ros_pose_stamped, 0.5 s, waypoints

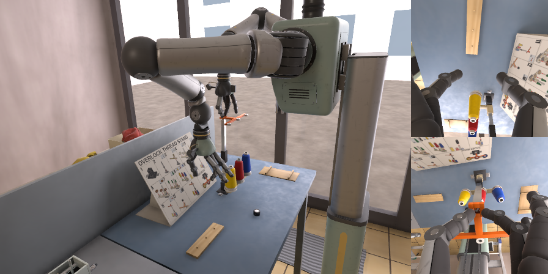R 429 -103 398, 1 2 -100, -2 -100 -2, 9, tips 0 -16 143, 23 78 145, 0 11 144, -23 78 145. L 357 201 247, 0 0 -100, 100 1 0, 54, tips 0 37 145, 23 -102 129, 0 -35 147, -23 -103 129. Base. Camera -131 943 701, 51 -80 -33, -85 -52 -5
right_pose: {position: {x: 0.4285, y: -0.1033, z: 0.3984}, orientation: {x: -1.000, y: 0.012, z: -0.007, w: 0.010}}
right_gripper: {position: 0.0088}
right_thumb: {thumb_x: 0.0000, thumb_y: -0.0158, thumb_z: 0.1433}
right_index: {index_x: 0.0230, index_y: 0.0782, index_z: 0.1450}
right_middle: {middle_x: 0.0000, middle_y: 0.0106, middle_z: 0.1441}
right_ring: {ring_x: -0.0230, ring_y: 0.0776, ring_z: 0.1451}
left_pose: {position: {x: 0.3570, y: 0.2011, z: 0.2465}, orientation: {x: -0.705, y: -0.709, z: 0.000, w: 0.003}}
left_gripper: {position: 0.0538}
left_thumb: {thumb_x: 0.0000, thumb_y: 0.0367, thumb_z: 0.1446}
left_index: {index_x: 0.0230, index_y: -0.1023, index_z: 0.1294}
left_middle: {middle_x: 0.0000, middle_y: -0.0349, middle_z: 0.1465}
left_ring: {ring_x: -0.0230, ring_y: -0.1025, ring_z: 0.1293}
base: {forward: 0.0000, left: 0.0000, turn_left: 0.000}

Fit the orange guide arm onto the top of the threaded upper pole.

right_pose: {position: {x: 0.4285, y: -0.1029, z: 0.3905}, orientation: {x: -1.000, y: 0.012, z: -0.007, w: 0.010}}
right_gripper: {position: 0.0000}
right_thumb: {thumb_x: 0.0000, thumb_y: 0.0041, thumb_z: 0.1334}
right_index: {index_x: 0.0230, index_y: 0.0780, index_z: 0.1451}
right_middle: {middle_x: 0.0000, middle_y: -0.0174, middle_z: 0.1269}
right_ring: {ring_x: -0.0230, ring_y: 0.0782, ring_z: 0.1453}
left_pose: {position: {x: 0.3569, y: 0.2013, z: 0.2465}, orientation: {x: -0.705, y: -0.709, z: -0.001, w: 0.003}}
left_gripper: {position: 0.0545}
left_thumb: {thumb_x: 0.0000, thumb_y: 0.0370, thumb_z: 0.1447}
left_index: {index_x: 0.0230, index_y: -0.1026, index_z: 0.1298}
left_middle: {middle_x: 0.0000, middle_y: -0.0351, middle_z: 0.1466}
left_ring: {ring_x: -0.0230, ring_y: -0.1031, ring_z: 0.1290}
base: {forward: -0.0001, left: 0.0000, turn_left: 0.000}
